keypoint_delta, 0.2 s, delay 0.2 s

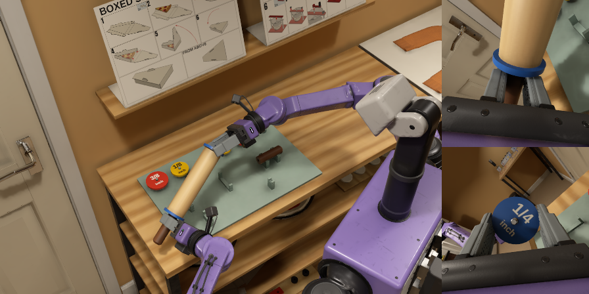R -67 1138 1071, -83 17 -53, -33 61 72, 63. L -195 1255 913, -65 27 71, 54 82 19, 27. Base. Camera 1365, -3 73 69, 100 4 0

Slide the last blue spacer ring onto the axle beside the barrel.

R499502497495504508502493493 L501499500495491498505508502
